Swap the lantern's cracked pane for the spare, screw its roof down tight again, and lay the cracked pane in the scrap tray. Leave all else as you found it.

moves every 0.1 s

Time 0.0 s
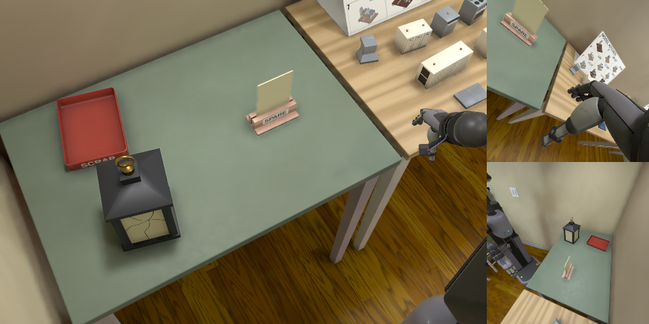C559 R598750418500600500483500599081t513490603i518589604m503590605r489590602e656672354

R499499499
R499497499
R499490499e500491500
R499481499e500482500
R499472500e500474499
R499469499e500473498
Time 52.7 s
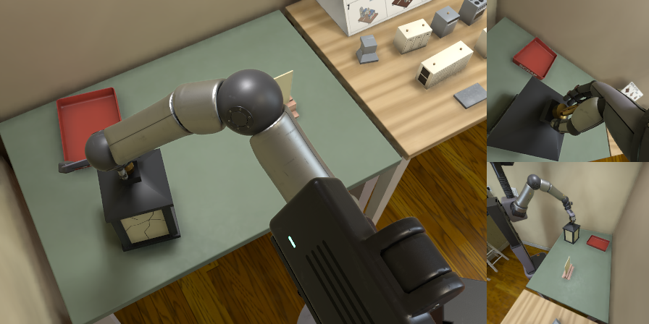C559 R436730391499600491512509599040t513513604i518566605m504565605r489566602e499642363

R502499498500570500500e463523488
R502499498500569500500
R502500498500565500500
R502500498500559500500e478528502
R501499498500546500500
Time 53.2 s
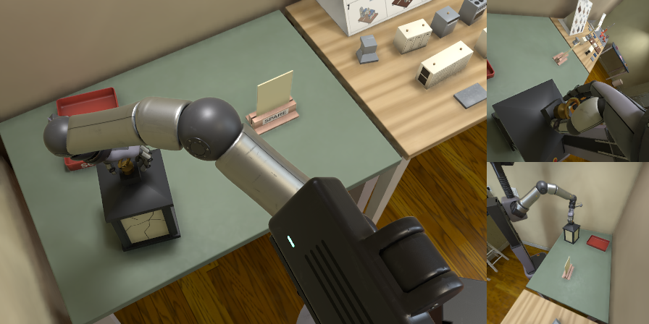C559 R436731391492600496589509544040t513513604i518566605m504565605r490566602e485653359

R501499499500533500500
R501499499500519500500
hold
hold
hold
Rt500503500i500497500m500497500r500497500
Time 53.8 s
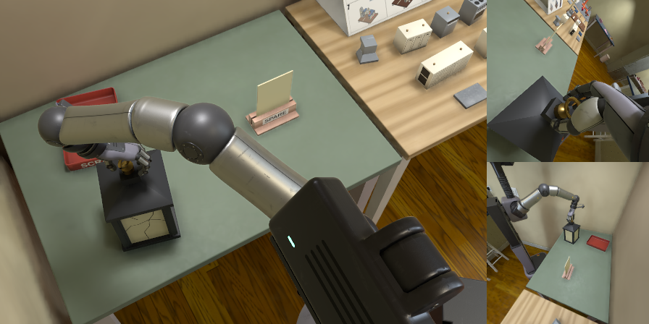C559 R436731391491600498597509522040t513513604i518566605m504565605r490566602e483658361

R501499499500500500500t500505500i500495500m500495500r500495500
Rt500505500i500495500m500495500r500495500
Rt500504500i500495500m500495500r500495500
Rt500504500i500495500m500495500r500495500
Rt500504500i500495500m500495500r500495500
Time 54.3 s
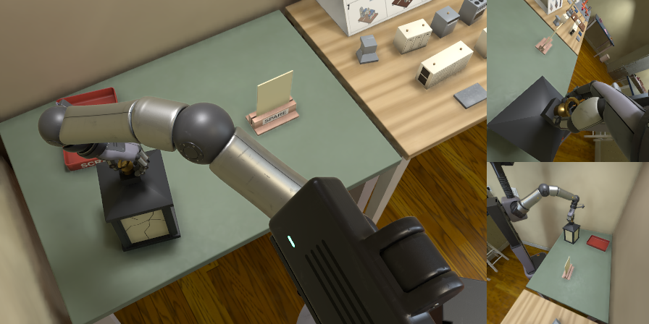C559 R437731391491600498597509522027t513519604i518558605m504558605r490559602e483658361

Rt500504500i500495500m500495500r500495500
Rt500504500i500495500m500495500r500495500
Rt500502500i500499500m500499500r500495500
Rt500508498i500496499m500498499r500496500
Rt501515496i500493498m500496498
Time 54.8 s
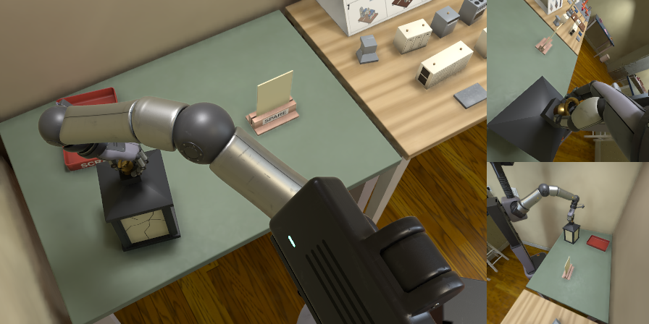C559 R437731391491600498597509522021t513522605i518555606m504555606r490551602e483658361

hold
Rt500512497i499492498m500495498r500499500
Rm500494498r500498500
hold
R501499498500499500500
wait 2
R501500498500498500500
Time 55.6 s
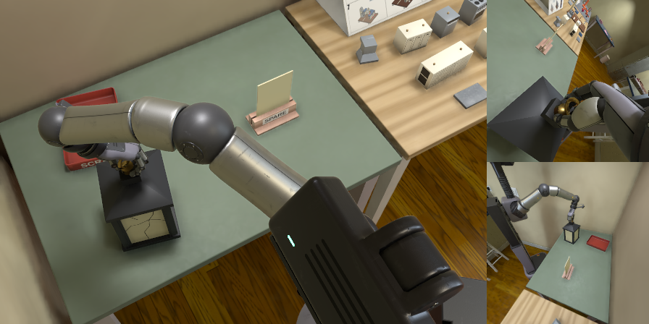C559 R437731391492600498597509523019t513523604i517554606m503555605r490548602e483658361

R501500498500492500500
R501501499500484501500t500513497
R500500499500471501500t500515495i500491497
R500500499500458500500t500517495e514480498
R500500499500446500500i500490497
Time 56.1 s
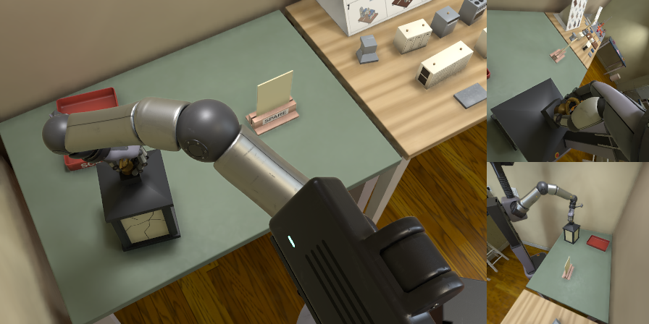C559 R436731391492600495585509552019t514523604i518554605m503554605r490548602e485653359

R500499499500438500500m501494498e527473504
R500499498500434500500t499517495
R500499498500432500500e536477513
R500499498500432500500
R500499498500431500500e542489526
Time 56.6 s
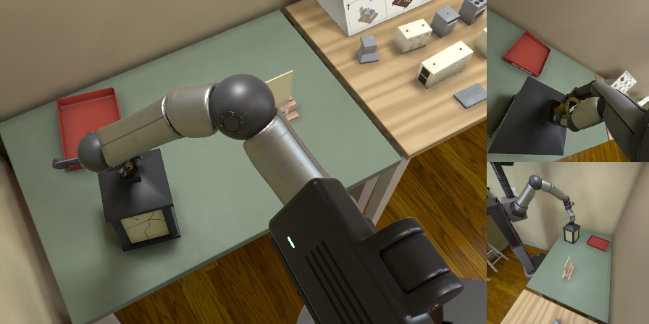C559 R436731390499600491514509599019t514523604i518553605m504554605r490548602e499643363

R501499498500431500500
R501499498500432501500
R502500498500435501500e545518546
R502500498500438501500
R502500498500440500500e541546553
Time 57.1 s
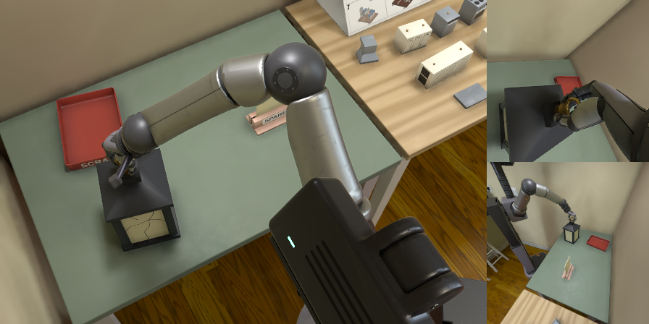C559 R436731390507600495417509555019t514523604i518554605m504555605r490548602e518646379

R501500498500441500500e537565554
R501500498500442500500e528577548
R502500500499441500500
R502500501499439500500
R502500500500436500500
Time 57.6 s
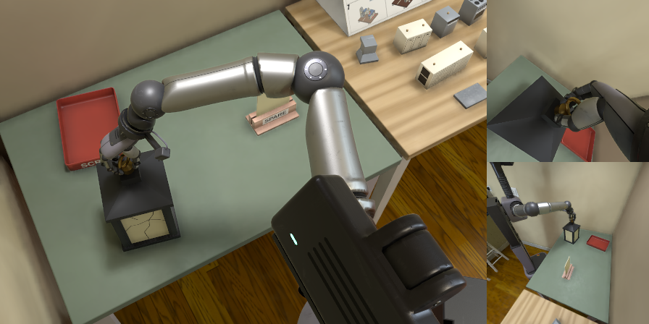C559 R437730389509600503405509469018t512523604i518553605m504555605r490548602e527672396

R502500500500434501500
R501500500499437501500
R501500500499443500500
R500499499499455500500
R500499499500468500500
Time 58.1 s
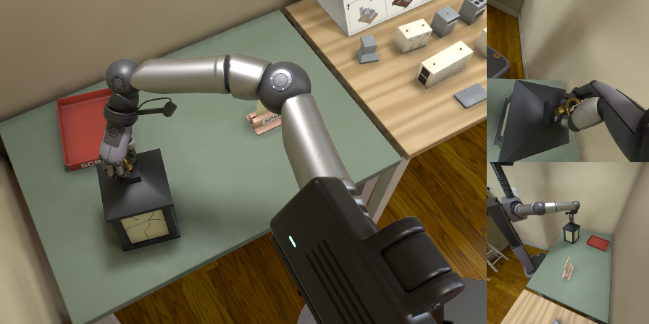C559 R437730390503600508459509409018t512524604i518553605m504555606r490548602e513674394

R500498499500482500500t502516495
R500497499
R500495499
R500493499t501511497i499493498m500494498
R500491499t501512496i499492497
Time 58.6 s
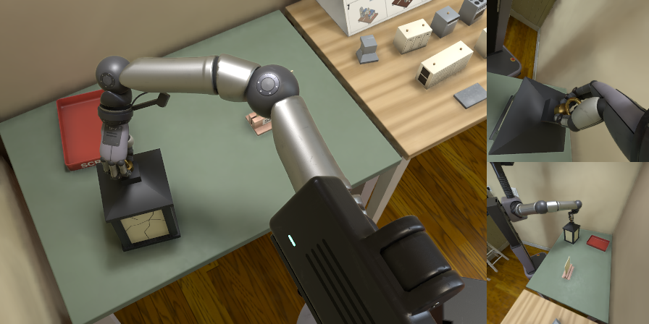C559 R437730390501600508480508402018t513524604i518554606m504555606r490548602e509674392

R500490499t502514496i499491497m500493497
R501491499t502516495i499490496m500492497
R501493498t501513496i499493497
R501495498t500510498i499496499m500493498
Rm501493497
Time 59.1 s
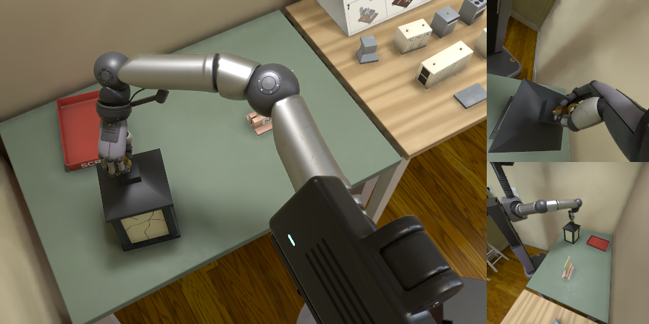C559 R437727390501600508480508402017t514524604i517551604m503556606r490548602e509673392

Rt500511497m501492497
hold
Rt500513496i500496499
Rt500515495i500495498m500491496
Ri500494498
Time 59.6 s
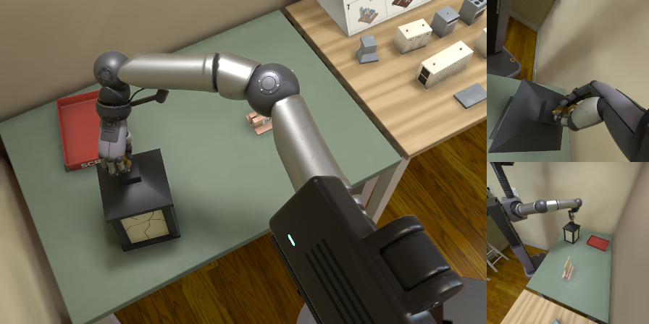C559 R437727390502600508480508402016t514524604i517551605m504556606r490548602e509673392

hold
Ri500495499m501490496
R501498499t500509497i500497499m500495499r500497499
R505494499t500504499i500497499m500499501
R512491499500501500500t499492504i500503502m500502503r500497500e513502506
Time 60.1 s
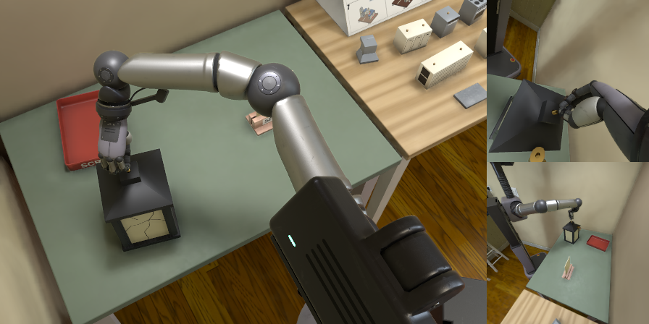C559 R437726390501600508480508402000t513537601i517546603m504547603r489547602e510673392

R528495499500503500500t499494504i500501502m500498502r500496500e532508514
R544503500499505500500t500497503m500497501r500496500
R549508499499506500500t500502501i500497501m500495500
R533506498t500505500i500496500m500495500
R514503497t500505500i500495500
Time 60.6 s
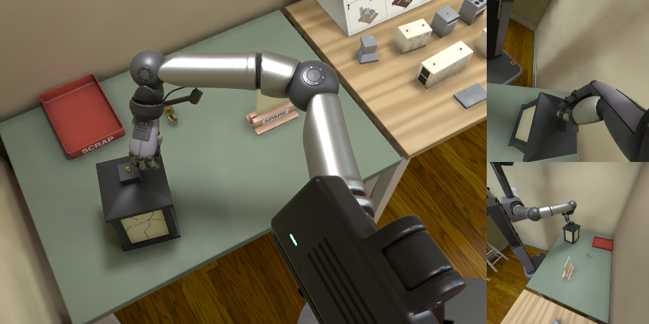C559 R453727390501600507473507404000t513534605i517546606m504543606r489542602e528679398

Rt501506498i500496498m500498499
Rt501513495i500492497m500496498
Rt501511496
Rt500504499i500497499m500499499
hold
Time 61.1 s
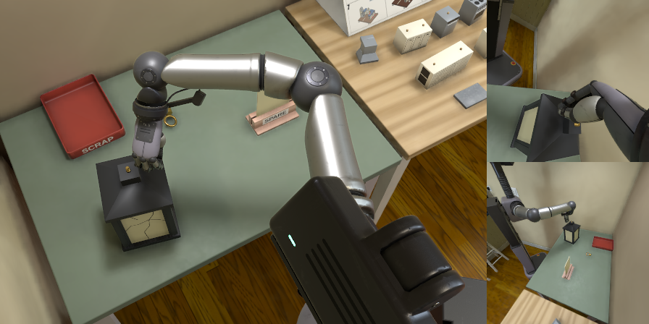C559 R453727390502600507473507404000t512537604i518544605m503541605r489542602e528679399

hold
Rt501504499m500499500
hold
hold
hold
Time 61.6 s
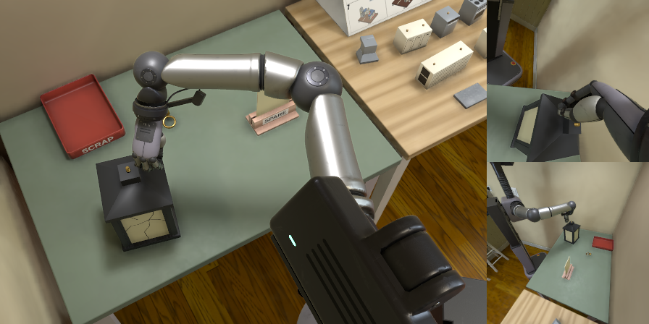C559 R453727390502600507473507404000t512536604i518544605m503542605r489542602e528679399

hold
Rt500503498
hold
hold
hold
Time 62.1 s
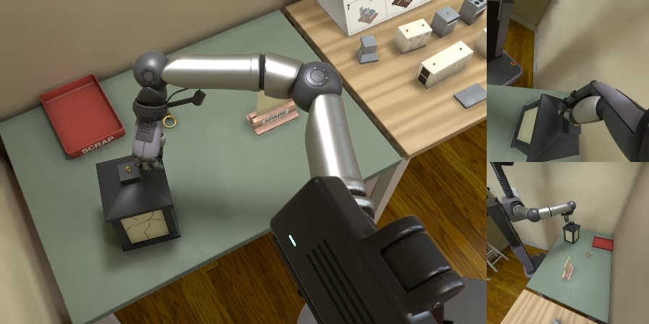C559 R453727390502600507473507404000t512536604i518544605m503542605r489542602e528679399

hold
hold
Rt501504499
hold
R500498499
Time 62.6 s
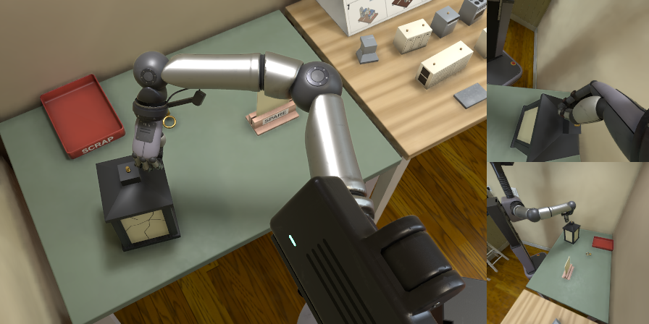C559 R453727390502600507473507404000t512536604i518544605m503542605r489542602e528679399

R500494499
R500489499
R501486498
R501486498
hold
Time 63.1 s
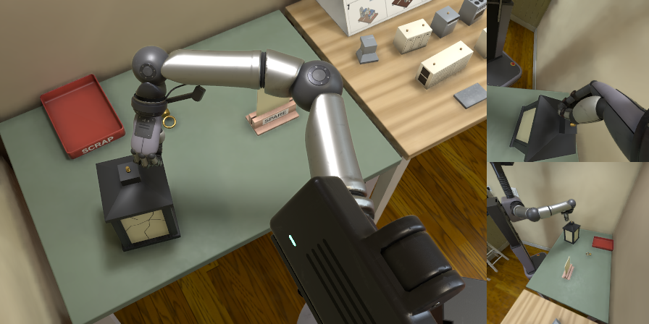C559 R453723390502600507473507404000t513536604i518544605m503542605r489542602e528678398

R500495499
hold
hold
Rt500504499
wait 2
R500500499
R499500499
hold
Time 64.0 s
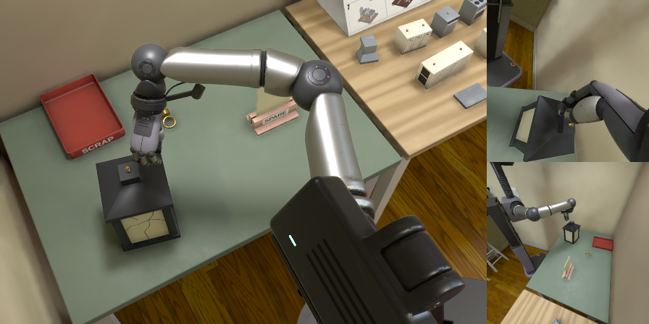C559 R453722390502600507473507404000t512536604i518544605m503542605r489542602e528678398

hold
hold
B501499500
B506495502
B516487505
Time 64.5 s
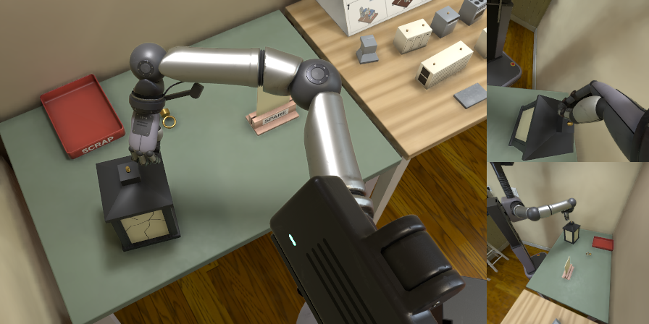C559 R452721390502600507474508404000t512536604i518544605m503542605r489542602e527678399

B527478508
B537471511
B544466513
B547463514
B546463515
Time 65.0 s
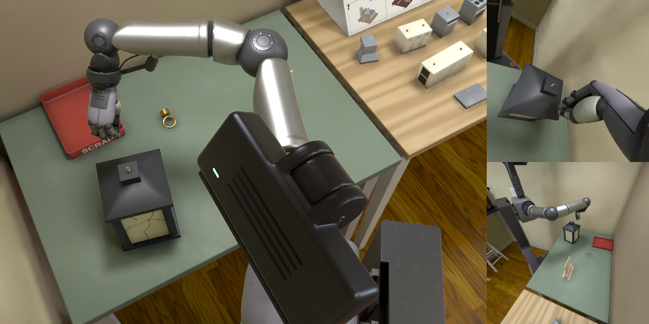C559 R428722408502600507478507403000t512536604i518544605m503542605r489542602e506678417

B543465514
B537470511
B528477508
B518486506
hold
